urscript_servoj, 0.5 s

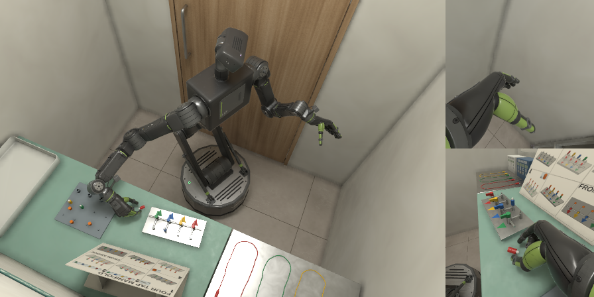R joints -44 38 76 71 101 -92 -36, 112 -618 33, 17 56 -81, 96 -28 0, 17, tips 15 24 124, 15 69 125, 6 43 74, -10 40 66, -22 39 60. L joints 15 13 -3 130 -13 -87 98, 521 278 184, 82 -29 -49, -29 -95 9, 96, tips 15 12 123, 21 -106 124, 4 -106 125, -13 -107 122, -28 -104 102. Torso joints 470. Base. Camera 757 -723 1542, -35 36 -86, 68 73 3
servoj([-0.7681, 0.6679, 1.3325, 1.2426, 1.7674, -1.6044, -0.6324]) # right
rq_move(210) # right
set_thumb([0.015, 0.024, 0.124]) # right
set_index([0.015, 0.069, 0.125]) # right
set_middle([0.006, 0.043, 0.074]) # right
set_ring([-0.010, 0.040, 0.066]) # right
set_little([-0.022, 0.039, 0.060]) # right
servoj([0.2612, 0.2203, -0.0463, 2.2732, -0.2212, -1.5128, 1.7084]) # left
rq_move(0) # left
set_thumb([0.015, 0.012, 0.123]) # left
set_index([0.021, -0.106, 0.124]) # left
set_middle([0.004, -0.106, 0.125]) # left
set_ring([-0.013, -0.107, 0.122]) # left
set_little([-0.028, -0.104, 0.102]) # left
set_torso([0.470])
set_base([0.000, 0.000, 0.0000])

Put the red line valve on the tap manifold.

servoj([-0.7440, 0.6316, 1.2911, 1.2663, 1.7471, -1.5775, -0.6381]) # right
rq_move(228) # right
set_thumb([0.015, 0.030, 0.124]) # right
set_index([0.016, 0.064, 0.125]) # right
set_middle([0.006, 0.044, 0.073]) # right
set_ring([-0.010, 0.040, 0.065]) # right
set_little([-0.021, 0.039, 0.059]) # right
